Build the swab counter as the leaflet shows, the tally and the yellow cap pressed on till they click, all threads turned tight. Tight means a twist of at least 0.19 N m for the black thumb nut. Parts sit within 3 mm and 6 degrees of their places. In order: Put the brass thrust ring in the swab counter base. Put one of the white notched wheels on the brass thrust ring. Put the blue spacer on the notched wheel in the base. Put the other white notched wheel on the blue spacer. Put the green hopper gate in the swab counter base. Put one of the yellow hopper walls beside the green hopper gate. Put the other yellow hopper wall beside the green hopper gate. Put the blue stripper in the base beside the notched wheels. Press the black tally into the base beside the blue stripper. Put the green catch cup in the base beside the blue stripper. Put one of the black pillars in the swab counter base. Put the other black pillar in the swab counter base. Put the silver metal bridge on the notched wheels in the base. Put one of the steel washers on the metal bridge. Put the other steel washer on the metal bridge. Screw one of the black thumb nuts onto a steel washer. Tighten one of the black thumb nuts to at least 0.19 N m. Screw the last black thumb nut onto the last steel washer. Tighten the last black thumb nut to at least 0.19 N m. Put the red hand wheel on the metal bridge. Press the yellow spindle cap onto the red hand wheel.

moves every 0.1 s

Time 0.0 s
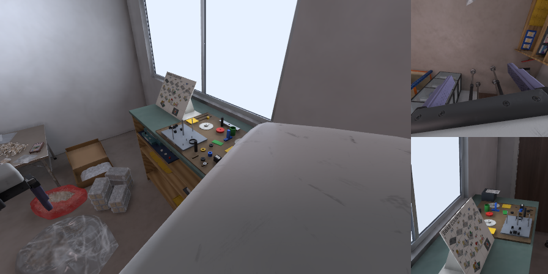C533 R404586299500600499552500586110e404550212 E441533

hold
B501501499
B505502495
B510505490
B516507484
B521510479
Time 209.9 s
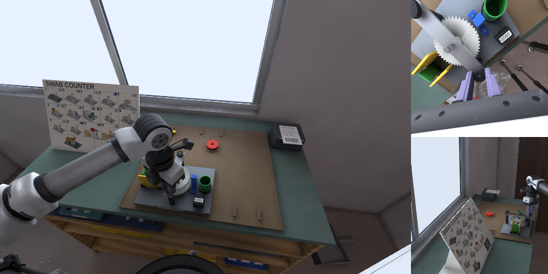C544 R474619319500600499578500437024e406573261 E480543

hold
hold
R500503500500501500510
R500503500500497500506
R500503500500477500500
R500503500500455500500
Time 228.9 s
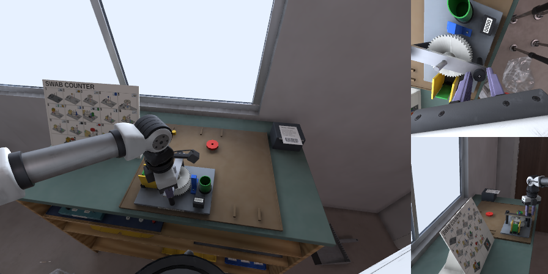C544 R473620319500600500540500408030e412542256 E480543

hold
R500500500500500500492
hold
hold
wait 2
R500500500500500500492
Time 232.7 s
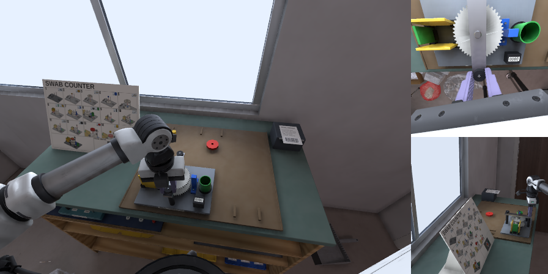C544 R473619319500600499600500496024e406571260 E480543

R500500500500555500500
R500500500500552500500
R500500500500534500500
hold
hold
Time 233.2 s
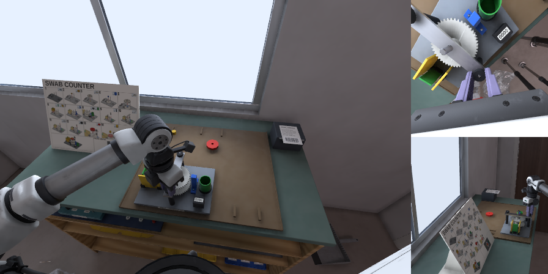C544 R473619319500600499574500433024e406575261 E480543

hold
R501500500500500500510
R501500500500500500506
hold
R500500500
R499500500500489500500
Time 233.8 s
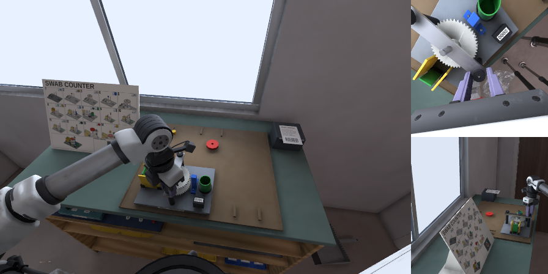C544 R474619319500600499574500433030e406575261 E480543

R499500500500468500500
R500500500500451500500
R500500500500445500500
R500500500500445500500
R500500500500445499500
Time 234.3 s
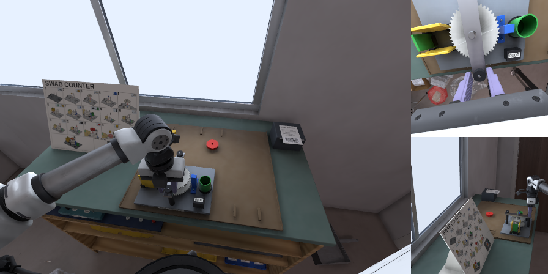C544 R473619319499600499600501504030e406570260 E480543

R501500500500445499500
R500500500500445500500
R500500500500445500500
R500500500500444500500
R500500500500444500500
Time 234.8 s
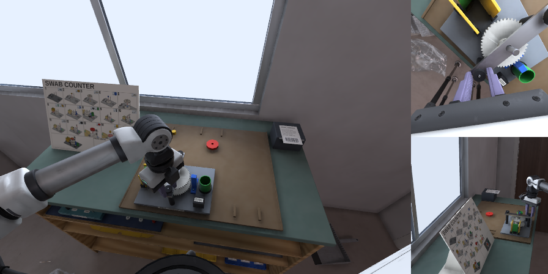C544 R474620319500600499561500579030e407563259 E480543

R500499500500445500500
R500500500500445500500
R500500500500445499500
R500500500500445500500
R500500500500445500500
